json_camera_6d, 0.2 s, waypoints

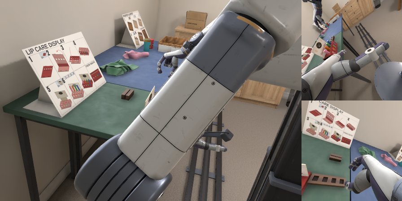R 71 -137 1168, -32 89 31, -82 -43 39, 40, tips 15 19 124, 24 74 125, 6 75 125, -10 40 66, -22 39 60. L 112 194 776, -6 88 46, -9 46 -89, 96, tips 123 -21 42, 27 -144 97, 4 -153 102, -18 -145 97, -39 -123 85. Base. Camera 1350, 10 -88 -46
{"right": {"position": [0.071, -0.137, 1.168], "rotation": [-0.481, 0.134, -0.867, -0.818, -0.426, 0.387], "gripper": 0.040, "thumb": [0.015, 0.019, 0.124], "index": [0.024, 0.074, 0.125], "middle": [0.006, 0.075, 0.125], "ring": [-0.010, 0.040, 0.066], "little": [-0.022, 0.039, 0.060]}, "left": {"position": [0.112, 0.194, 0.776], "rotation": [0.995, 0.091, -0.049, -0.085, 0.457, -0.885], "gripper": 0.096, "thumb": [0.123, -0.021, 0.042], "index": [0.027, -0.144, 0.097], "middle": [0.004, -0.153, 0.102], "ring": [-0.018, -0.145, 0.097], "little": [-0.039, -0.123, 0.085]}, "base": [0.000, 0.000, 0.000]}

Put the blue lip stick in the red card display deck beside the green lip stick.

{"done": true}
